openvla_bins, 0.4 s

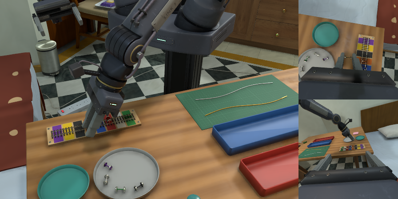R -275 -230 885, 45 73 -52, -89 35 -28, 110. L -146 69 689, -43 83 36, -41 -53 74, 24. Camera 523, 0 -81 -59

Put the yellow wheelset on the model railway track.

128 128 128 128 128 128 255 82 120 160 128 138 136 50
